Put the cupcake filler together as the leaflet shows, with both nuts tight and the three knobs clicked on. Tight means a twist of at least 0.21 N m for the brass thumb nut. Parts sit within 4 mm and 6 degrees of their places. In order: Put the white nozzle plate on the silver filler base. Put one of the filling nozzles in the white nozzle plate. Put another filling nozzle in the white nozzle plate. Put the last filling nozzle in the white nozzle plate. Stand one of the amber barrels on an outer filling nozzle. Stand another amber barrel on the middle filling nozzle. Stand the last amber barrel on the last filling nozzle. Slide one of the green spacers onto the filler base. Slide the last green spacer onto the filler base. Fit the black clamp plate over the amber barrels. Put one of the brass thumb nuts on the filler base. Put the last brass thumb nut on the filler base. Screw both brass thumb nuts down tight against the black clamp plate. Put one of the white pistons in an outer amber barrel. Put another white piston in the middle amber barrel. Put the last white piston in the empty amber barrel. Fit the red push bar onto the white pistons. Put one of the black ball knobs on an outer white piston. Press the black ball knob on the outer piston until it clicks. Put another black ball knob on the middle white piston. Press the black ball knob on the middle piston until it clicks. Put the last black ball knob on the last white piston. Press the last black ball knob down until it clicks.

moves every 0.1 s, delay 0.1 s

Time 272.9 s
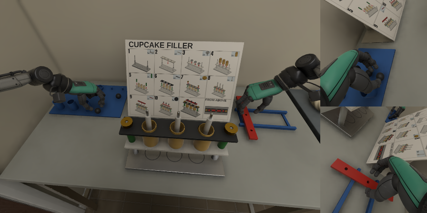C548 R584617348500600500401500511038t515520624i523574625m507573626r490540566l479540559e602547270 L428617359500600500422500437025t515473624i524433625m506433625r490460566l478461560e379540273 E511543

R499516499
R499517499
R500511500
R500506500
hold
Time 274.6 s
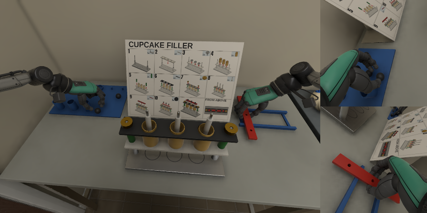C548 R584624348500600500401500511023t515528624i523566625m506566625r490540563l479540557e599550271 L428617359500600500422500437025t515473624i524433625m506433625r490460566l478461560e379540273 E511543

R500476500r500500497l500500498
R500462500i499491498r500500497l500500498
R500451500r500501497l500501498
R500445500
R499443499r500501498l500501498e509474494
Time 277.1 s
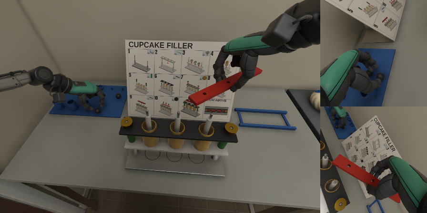C548 R537560324500600500452500588023t515528624i523566625m506566625r490543556l478542551e615513249 L428617359500600500422500437025t515473624i524433625m506433625r490460566l478461560e379540273 E511543

R468493482500520500500e479474517
R468493482500520500500e474474520
R467493483500520500500e469474522
R470495485499520500500
R477496488499520500500
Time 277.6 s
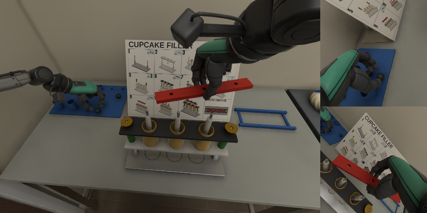C548 R520557314500600500485500599023t515528624i523566625m506566625r490543556l478542551e603500259 L428617359500600500422500437025t515473624i524433625m506433625r490460566l478461560e379540273 E511543

R481503489500516500500
R481513489500510500500
R484519491
R492519495
R498513498500500501500
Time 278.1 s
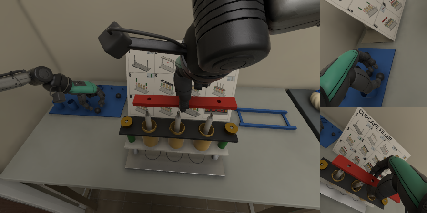C549 R509561309501600500509500600023t515528624i523566625m506566625r490543556l478542551e589494268 L428617359500600500422500437025t515473624i524433625m506433625r490460566l478461560e379540273 E511543

R501506500
R501501500
hold
hold
R499500500501499501500
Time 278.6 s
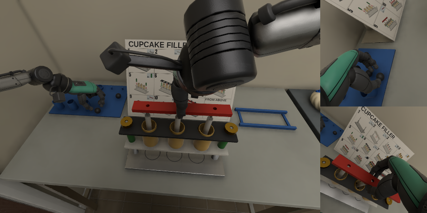C549 R508565308500600500509500600023t515528624i523566625m506566625r490543556l478542551e589495269 L428617359500600500422500437025t515473624i524433625m506433625r490460566l478461560e379540273 E511543

R498502500502498502500e501500499
R499504500
R500504500
R500505500
R500505500
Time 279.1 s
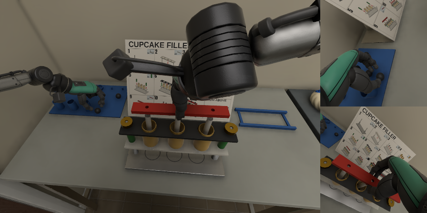C548 R508567309498600502507499600023t515528624i523566625m506566625r490543556l478542551e589496269 L428617359500600500422500437025t515473624i524433625m506433625r490460566l478461560e379540273 E511543

hold
R500501499
hold
hold
R500504500501500500500 L499502500t500504500i499497500m500497500
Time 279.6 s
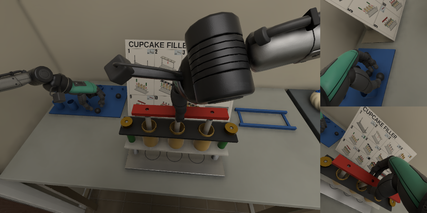C548 R508568308498600501507499600023t515528624i523566625m506566625r490543556l478542551e589496270 L428617359500600500422500437025t515473624i524433625m506433625r490460566l478461560e379540273 E511543

R500509500 L498504500t500505500i499495500m500495500
R500509500 L499507500i500496500
R500506500 L500510499
L500513499
L500513500
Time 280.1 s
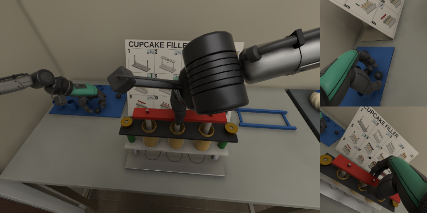C549 R508572308498600502507498600023t515528624i523566625m506566625r490543556l478542551e588498271 L427621359500600500422500437035t515478624i524428625m506428625r490460566l478461560e379541274 E511543

L500508500
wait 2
L500500500
Rt501514497i499492498m500493498 Lt500498500i500502500m500503500
Rt500505499i500497499m500497499 Lt500492500i500508500m500508500
Rt500499500i500501500m500501500 Lt500498500i500501500m500501500
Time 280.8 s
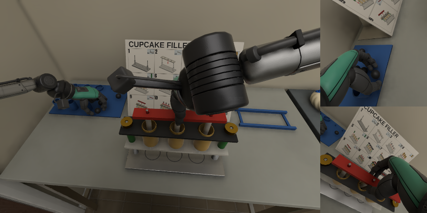C548 R508571308498600502507498600023t515528624i523566625m506566625r490543556l478542551e588498271 L427624359500600500422500437034t515478624i524429625m506429625r490460566l478461560e380542275 E511543

Rt500499500i500502500 Lt500492499i499503500m500502499r500500499l500500499
Rt500499500i500502500m500502500 Lt501485497i499506499m500506498r500500497l501500497
Rt500498500i500502500m500502500 Lt501481495i499509498m500509497
Rt500495500i500505500m500506500r500499501l500499501 Li499508498r500500497l501499497
R500500500t500495500r500500503l500500503 Lt501486496i499509498m499508498r500500497l501499497
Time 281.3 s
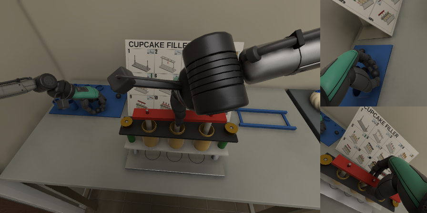C549 R508571308498600502507498600028t515525624i524568625m507568625r490543556l478542551e588498271 L427624359500600500422500437019t516468623i524434625m506435624r490460563l479461557e380542275 E511543

Rr500499504l500499504 Lr500500497
Rr500498507l501497504 Lt501485496r500500497l500500498
R500499500l501498505 L500498500t501485495i499509497m500508497r500500497l500500498
R500494500r500500503 L500493500
R501486500r500500502e503492493 L502485499r500499498l500499498
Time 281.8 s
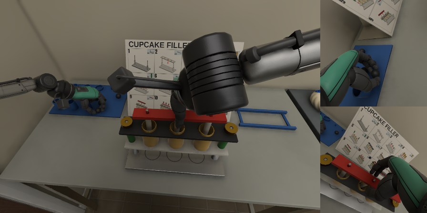C548 R508572308498600502507498600037t515521624i524573625m507573625r490541563l478539557e588498271 L427624359500600500422500437018t516468624i524435625m506436625r490460559l479460554e380542275 E511543

R508475501r500500502l500500501 L508476495500502500500
R517468503 L516471492500504500500
R531477506r500499501 L526471487499507500500t501484495r499499499l500499499
R544492509 L533474484499510500500
R550504511l501500501e539518470 L539474481500512500500
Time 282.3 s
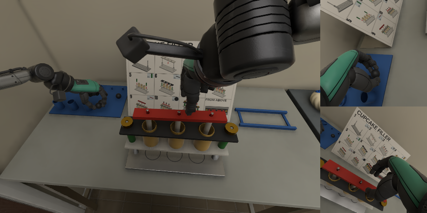C548 R515560310498600502507498600038t515520624i524573625m507573625r490541566l478539559e597496263 L434612356500600500419500442018t515468624i524436625m506436625r490459557l479459552e379539273 E511543

R551511511499500500500e535521469 L543473479500512500500r500498499
R550512510e532523468 L544472478500512500500
R550513509499500499500e528524468 L544473477499512500500
R550512509 L544471478499512499500
R551513507 L544471478500513499500
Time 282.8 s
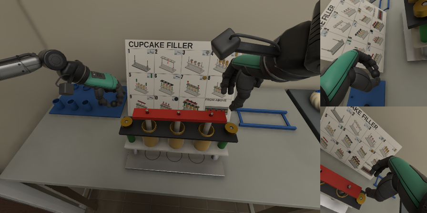C548 R541565315498600501507499600038t515520624i524573625m507573625r490540566l479539560e615507246 L455598345500600500408500461018t515468624i524436625m506436625r490457556l478458551e379538275 E511543

R551513501500500499500 L544472477500513500500e511495518
R549513492 L544472478500512500500e515493522
R545512481500500499500 L544472478499512500500e517494524
R542511473 L543473477499512500500e520495525
R537510471499500499500 L543472477500512500500e523494526
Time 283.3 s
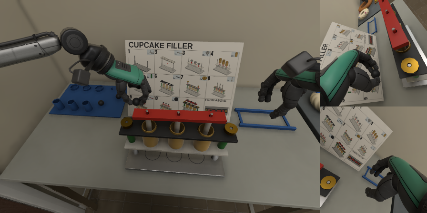C548 R568572313499600501507499600038t515520624i524573625m507573625r490540566l479539560e624523224 L479583333500600500402500482018t515468624i524436625m506436625r490457556l478458551e386535285 E511543

R531509472 L544472478500512499500e525492526
R520510480 L544473478500512499500e528492526
R511509490 L543472479500512500500e532490526
R504506497 L543472479500512500500e535489525
L543474479499512500500e538488523
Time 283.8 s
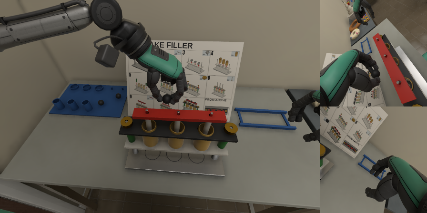C548 R581577301500600500507500600038t515520624i524573625m507573625r490540566l479539560e624538204 L502568322500600500400500505018t515468624i524436625m506436625r490457556l478458551e400531299 E511543

L541475480500512500500e539488520
R500500500 L537478481500512499500e536490516
L531492484500509499500
L525505487500506499500
L514514492
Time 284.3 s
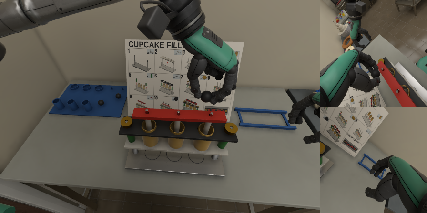C548 R582578301500600500507500600038t515520624i524573625m507573625r490540566l479539560e624538204 L523557311500600500403500525018t515468624i524436625m506436625r490457556l478458551e420526309 E511543

L505515497500501500500
L500510500
hold
hold
hold
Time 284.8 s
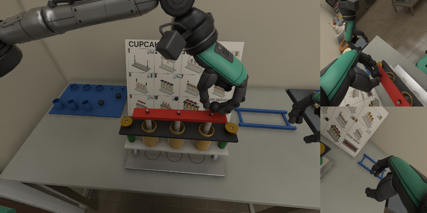C549 R582578301500600500507500600038t515520624i524573625m507573625r490540566l479539560e624538204 L527563309500600500404500528018t515468624i524436625m506436625r490457556l478458551e423528310 E511543

L499500498
L497501496
L496501496
L497502496
L499503498
L500505499
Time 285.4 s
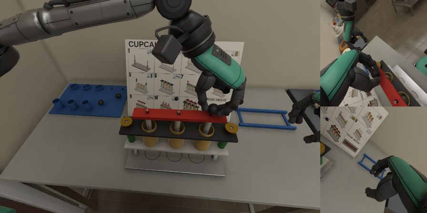C549 R582578301500600500507500600038t515520624i524573625m507573625r490540566l479539560e624538204 L526564308500600500404500528018t515468624i524436625m506436625r490457556l478458551e422528309 E511543

L500506500
L499506499
L499505499
hold
L500500500
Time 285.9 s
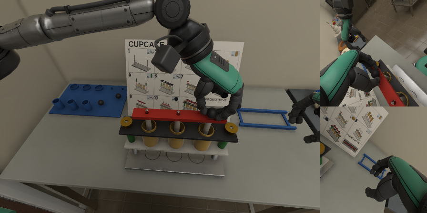C549 R582578301500600500507500600038t515520624i524573625m507573625r490540566l479539560e624538203 L525566308500600500404500528017t515468624i524436625m506436624r490457556l478458551e421530309 E511543

hold
Lt500488496i498506498m500506498
Lt500496499i499502500m500502500
Lt500501500i500499500m500499500
Lt500501500i501499500m500499500
Lt500501500i501499500m500498500
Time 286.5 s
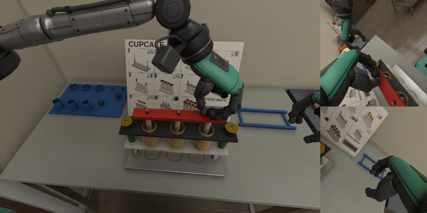C549 R582578301500600500507500600038t515520624i524573625m507573625r490540566l479539560e624538204 L526566308500600500404500528020t515470624i524435625m506435625r490457556l478458551e421530309 E511543

Lt500502500i500498500m500498500
Lt500507500i500494500m500494500r500501501l500501501
Lt500508500i500494500m500494500r500501502
Li500496500r500502506l500502505
Lr500501504l501501504
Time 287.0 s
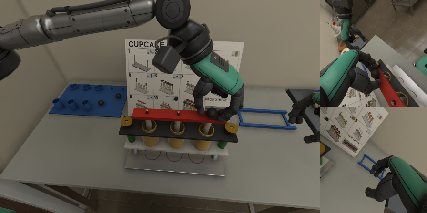C549 R582578301500600500507500600038t515520624i524573625m507573625r490540566l479539560e624538204 L526567308500600500404500528032t515476624i524429625m506429625r490458557l478459552e421530309 E511543

L500498500r500503504l501502504
L501492500r500502503l501501503
L501487500r500501503e501492500
L501489500l500500502
hold
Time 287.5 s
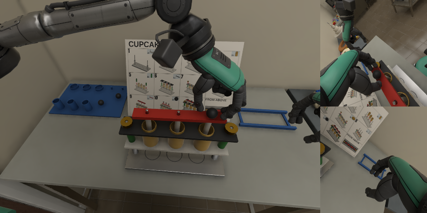C549 R582578301500600500507500600038t515520624i524573625m507573625r490540566l479539560e624538203 L526564308500600500404500528036t515479624i524428625m506428625r490461564l479462558e422528309 E511543

Lr500499501l500500501
Lr500499501l500499501
Lt500498500i500502500m500502500r500499502
Lt500493500i500508500m500508500
Lt500489500i500512500m500511500
Lt500490500m500510500
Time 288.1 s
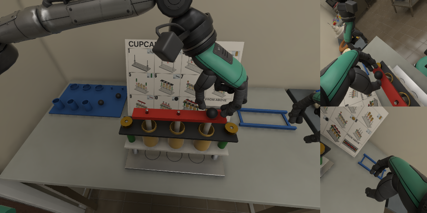C549 R582578301500600500507500600038t515520624i524573625m507573625r490540566l479539560e624538204 L526563308500600500404500528027t515475624i524433625m506433625r490460566l478461559e422527309 E511543

Lt500497500m500504500
Lt500498500i499502500m500503500
Lt500498500
Lt500499500m501500500
Lt500494499i500504499m500503499r500500499
Lt501486496i499508498m500507497r500500497l501500497
